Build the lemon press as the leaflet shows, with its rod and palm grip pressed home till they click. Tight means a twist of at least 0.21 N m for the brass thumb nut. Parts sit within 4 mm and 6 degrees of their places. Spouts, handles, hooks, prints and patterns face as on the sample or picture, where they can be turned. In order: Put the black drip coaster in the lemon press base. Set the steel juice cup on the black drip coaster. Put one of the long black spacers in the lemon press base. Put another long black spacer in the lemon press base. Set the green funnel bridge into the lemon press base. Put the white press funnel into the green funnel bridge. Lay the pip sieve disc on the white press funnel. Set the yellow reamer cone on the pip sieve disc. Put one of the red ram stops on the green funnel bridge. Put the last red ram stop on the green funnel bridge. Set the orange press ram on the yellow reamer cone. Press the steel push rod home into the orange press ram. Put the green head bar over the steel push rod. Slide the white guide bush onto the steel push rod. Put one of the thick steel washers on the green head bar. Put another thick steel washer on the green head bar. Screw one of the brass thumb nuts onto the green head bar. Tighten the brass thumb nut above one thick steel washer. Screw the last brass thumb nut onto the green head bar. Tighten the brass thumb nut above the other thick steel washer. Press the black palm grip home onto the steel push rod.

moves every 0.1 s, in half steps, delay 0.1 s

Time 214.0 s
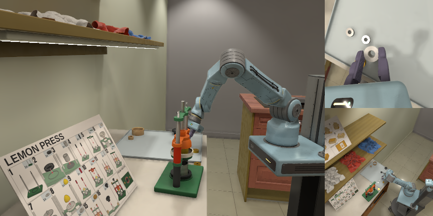C513 R530609562450582472451500587028e576513518

R509418429e587436459
R509420429500496500500e590440464
R509418427500496500500e592444469
R509418427500496500500e592450476
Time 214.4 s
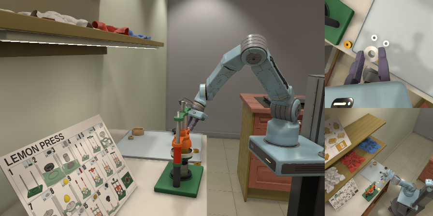C513 R532591547451582471449500586028e595499510

R509420429500496500500e590458481
R509420429500496500500e587464484
R509418429500494500500e582470487
R507420429
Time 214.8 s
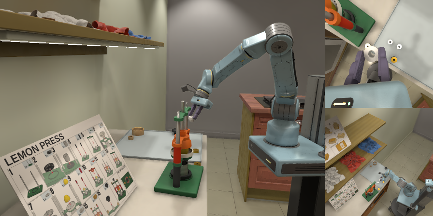C513 R534573531452582469446500584028e615489505

R503424425500496500500
R503424421500494500500
R496430421
R490432417500496500500
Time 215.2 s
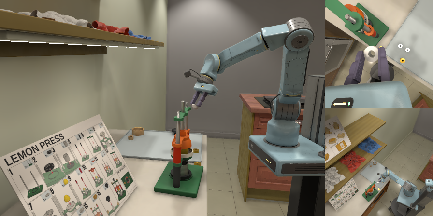C513 R535555515453582468443500582028e630486503

R483440410500494500500
R477448410500494500500
R469460420500494500500
R464474436
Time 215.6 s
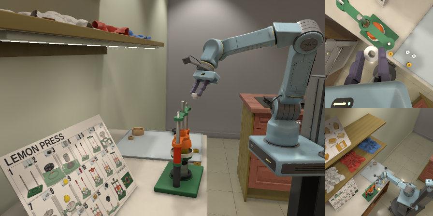C513 R531542496455582466440500580028e634489497

R466492463
R471506491497498501500
R485506501
R495502503
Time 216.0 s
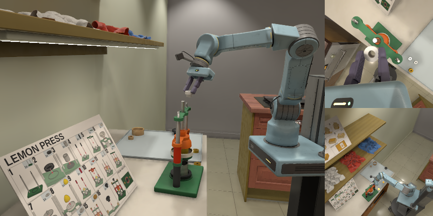C513 R524539487455582465438500579028e628493494

hold
hold
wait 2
R499502497
R495502496
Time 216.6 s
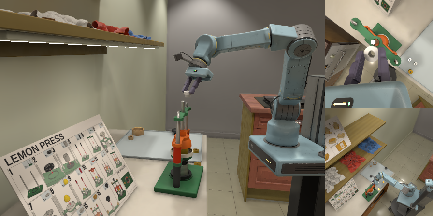C513 R523539487455582464438500579028e627493494

R492502493
R490502492
R490502492499500502500
R492502493e495512490
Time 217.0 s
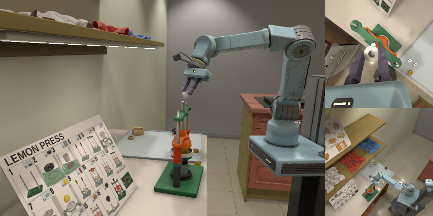C513 R522540486455582465438500579028e626494494

R492504493e493512489
R492504493
R491502495499500502500
R495504496
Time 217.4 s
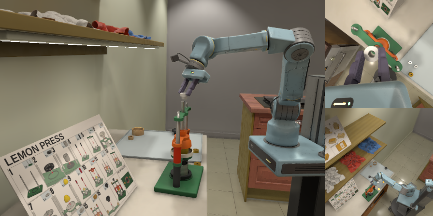C513 R520541484455582464438500579028e624496492

R497510495
R501512498
R501510498
R501510498
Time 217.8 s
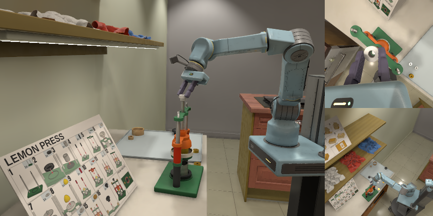C513 R519542484454581464438499579028e624497491

R501512498
R500512500
R500512500
R500510500
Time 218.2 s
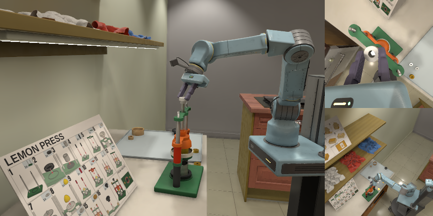C513 R519545483454581464438499578028e624497490

R500510500
R500510500
R500512500
R500512500
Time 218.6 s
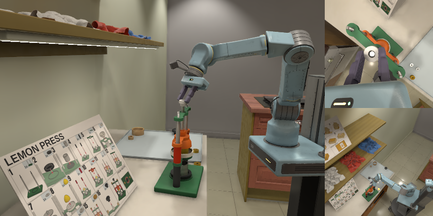C513 R519547483454581464438499579028e623498490

R500512500
R500512500
R500512500
R500510500
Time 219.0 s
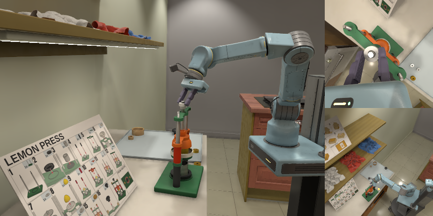C513 R519550483454581464438499578028e623499489

R500510500
R500512500
R500512500
R500510500
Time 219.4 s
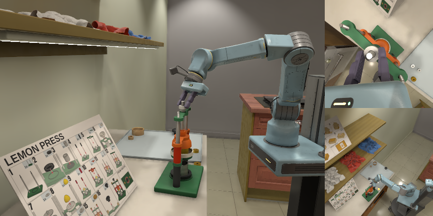C513 R519552483454581464438499579028e623499489

R500510500
R500512500
R500514500
R500514500502500501500
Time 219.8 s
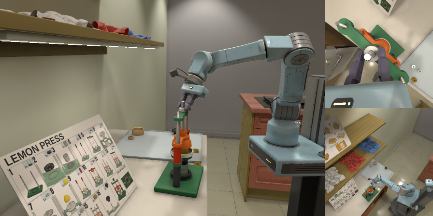C513 R519554483454581464438500578028e622500488

R500514500
R500498500500500500500
hold
R499494497
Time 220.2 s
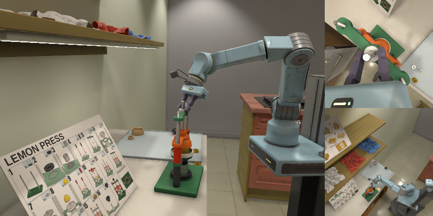C513 R519555483454581464438500579028e623500488

hold
R500496500
hold
hold
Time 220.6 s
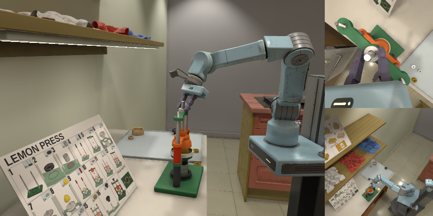C513 R519555483454581464438499579028e623500488

R500502500
R500508500
R500512500
R502514501
R502520501503500499500
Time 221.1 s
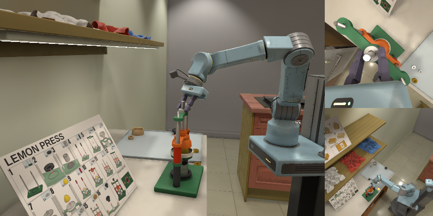C513 R519555483453581464438499579028e622500488

R500524500
hold
hold
R501516498
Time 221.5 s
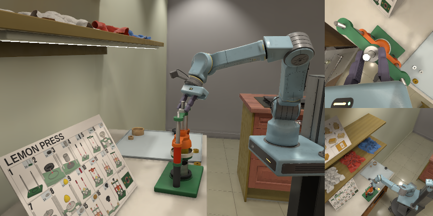C513 R519555483453580463438500579028e622500488

R501508498
R500498500
R500492500
R500492500
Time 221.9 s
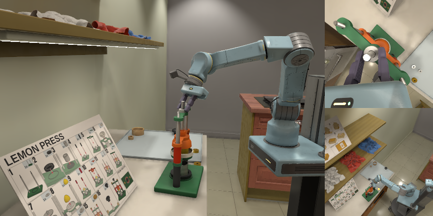C513 R519555483454581465438499579028e623500488

hold
hold
R500500500
R500502500
R500504500
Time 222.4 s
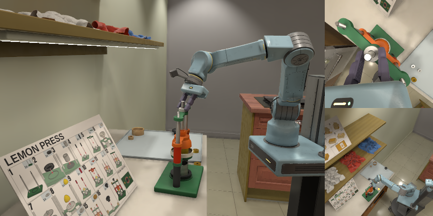C513 R519554483454581465438499579028e623500488

hold
hold
hold
R500500500500500500510
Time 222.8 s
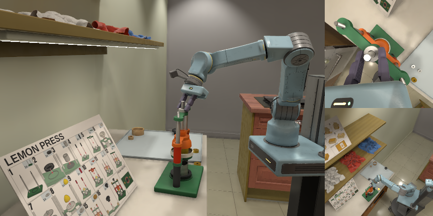C513 R519555483454581465438499579028e623500488

hold
hold
hold
R500492500
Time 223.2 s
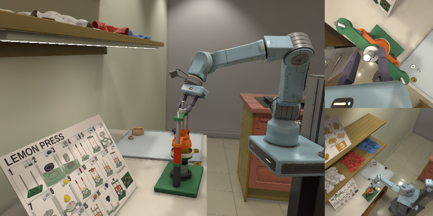C513 R519555483454581465438499579039e622500488

R499480502
R497462503
R497446503
R506438513
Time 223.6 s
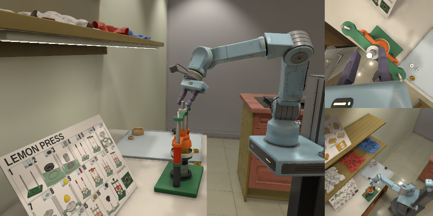C513 R519549484454581465438499579039e623498490

R520434534500504500500
R532436555500508500500e535464528
R539444574500510500500e540462532
R538474582501510498500
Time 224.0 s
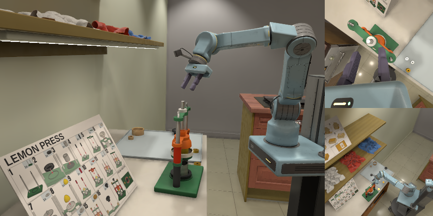C513 R524535493452581467441499581039e628491495

R531520584501512498500
R520562574500510500500
R510586560500508500500
R503596554501506498500
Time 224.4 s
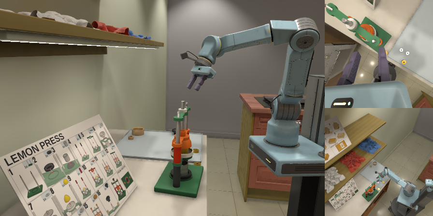C513 R530541510450581470447499585039e633486501

R500598546501506498500
R500600546500506500500e453522491
R501600547500506500500
R500598544500506500500
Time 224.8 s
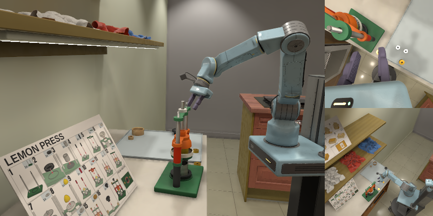C513 R530564521449582472451500587039e624489500

R500598546500506500500
R500598546500504500500
R500600544500504500500e422556489
R502600545501506498500e420566486
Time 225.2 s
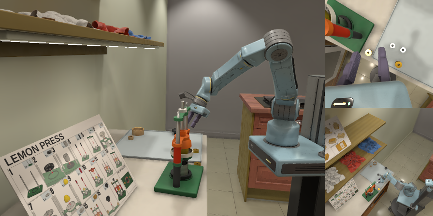C513 R530586531448582474455500589039e610497499

R500598544501506498500e420570493
R500592544500506500500
R500580538
R501562528500502500500
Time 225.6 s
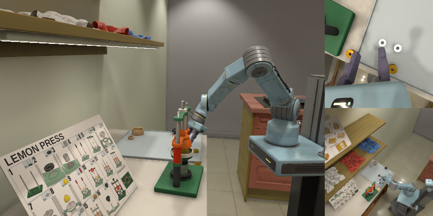C513 R530607540448582477459500591039e592512498

R501546521500502500500
R501530515500502500500
hold
hold
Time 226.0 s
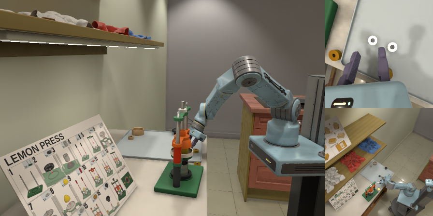C513 R530616544447582477460500592039e583521499

hold
hold
R489508494500500500497
R480514489
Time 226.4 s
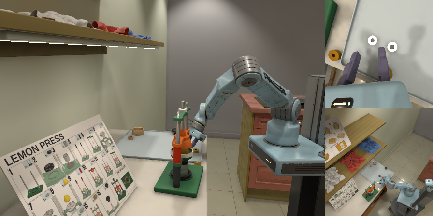C513 R530616544447582477460500592039e583521499

R473524487
R473530485500502500500
R481528487
R496522492
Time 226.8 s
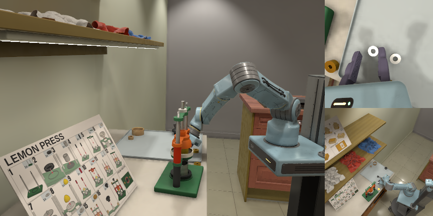C513 R525621541447582478461500592036e581527497

R501512498
hold
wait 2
R500500500500500500481
hold
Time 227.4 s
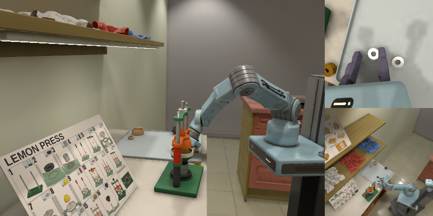C513 R524623541447582478461500592036e581529496

hold
hold
hold
hold
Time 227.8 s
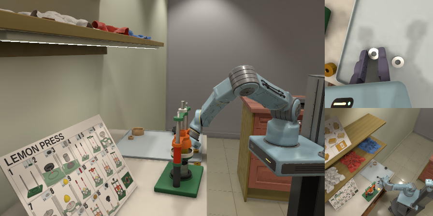C513 R524623541447582478461500592021e581529496

R500500500500500500493
R500500500500500500504
R502492501
R502476501498500499500
R504456495e520464502
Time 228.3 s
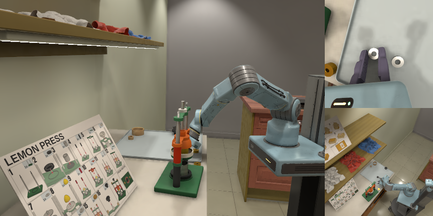C513 R525623541447582478461500592021e581529496

R509438486e537448495
R517428468e559436486
R528428446
R536432430500502500500
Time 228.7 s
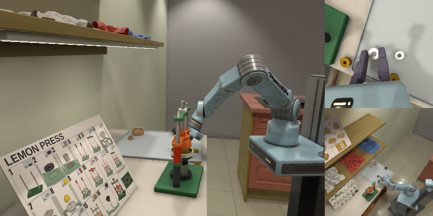C513 R527610537447582477461501592021e589518495

R537432426
R540430425500502500500
R539432426e609448488
R537432426501502498500e607454493
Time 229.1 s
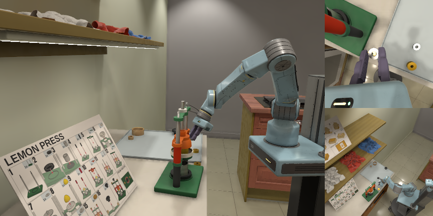C513 R535595521447582478462501592021e612504490

R533430425
R523430423500504500500
R514428420
R502428418500504500500
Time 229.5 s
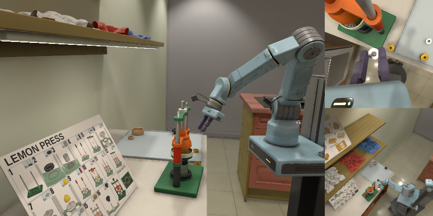C513 R542579505447582479464501593021e634494490

R486428420e544510481
R475432422500502500500
R465434421500504500500
R457438425
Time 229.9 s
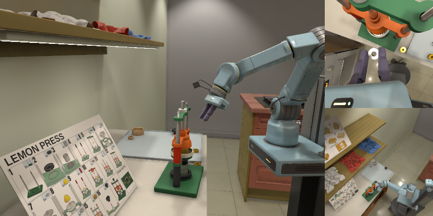C513 R540563487446582480465500594021e644495487

R451438425500502500500
R450444433500502500500
R451456444
R454474462497502501500
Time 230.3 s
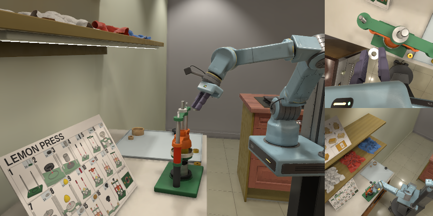C513 R531551472446582481467500595021e639502481

R461496483
R475506498
hold
hold
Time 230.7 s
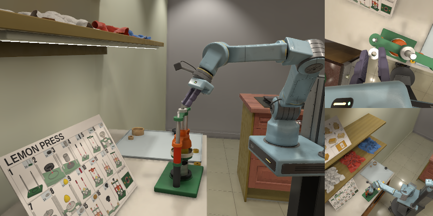C513 R521547466446582482469501595021e631506480

hold
hold
hold
R496502499
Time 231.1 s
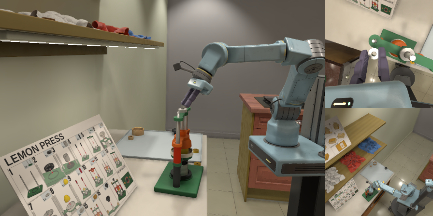C513 R521547466446582481469501595021e631506480

R490504497
R489504496502500501500
R490502497
R490502497
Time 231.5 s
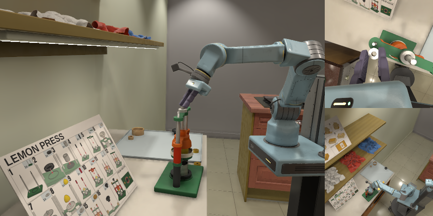C513 R519548465445582482468500595021e629507480

R488502498
R489504496
R490504497
R492504498
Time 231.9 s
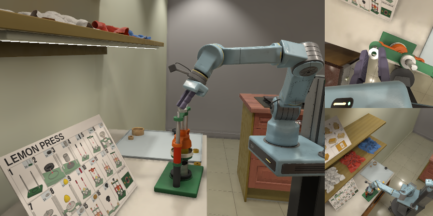C513 R517548464445582482468500595021e627508479

R492506498
R493508496
R495510496
R497510497
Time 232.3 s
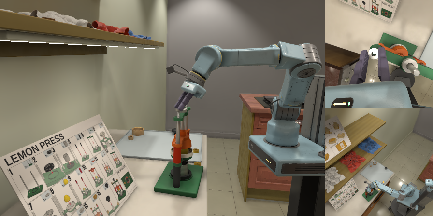C513 R515550464445582482469500595021e625510479

R500510500
R500510500
R500512500
R500512500
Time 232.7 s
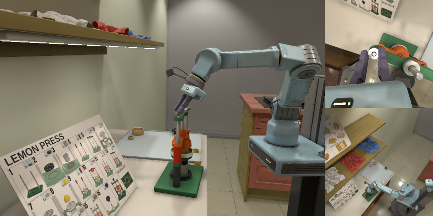C513 R515552463445582482468500595021e625510478

R500512500
R500510500502500501500
R500510500
R502512501
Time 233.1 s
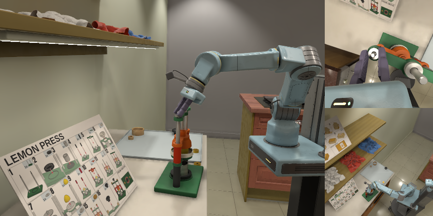C513 R515555463445582483468499595021e625511478

R502512501
R500516500
R500498500
hold
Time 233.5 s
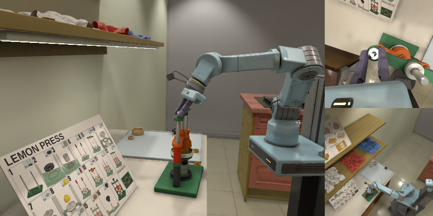C513 R515555464445581482469500595021e625512477

R498494499500500500500
hold
hold
hold
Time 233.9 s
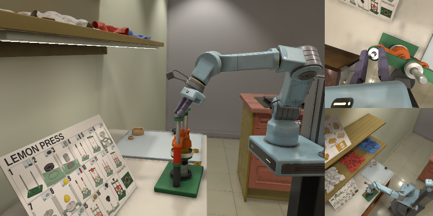C513 R515554464445582482469499595021e625511478

R501500498
R503502499
R503504499
R501506498
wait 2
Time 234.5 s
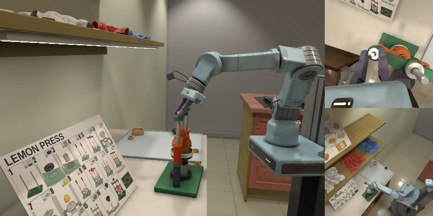C513 R515555463445581482469499595021e625512477

hold
R501500498500500500510
R501500498500500500509
hold
hold
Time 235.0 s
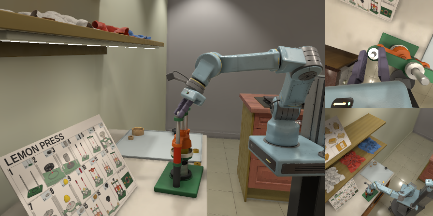C513 R515555463445582483469499595028e625512477

R500494500
R499482502
R506464506
R518450508
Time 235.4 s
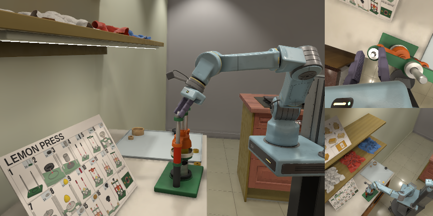C513 R515554464445582483469499595030e625511478

R542444514
R571448521
R589456529
R594462535
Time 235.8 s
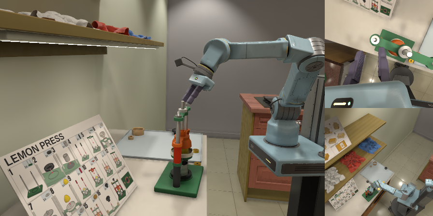C513 R525542467445581482469499595030e635503482

R586478545501500498500
R574500562
R551528576
R523554583
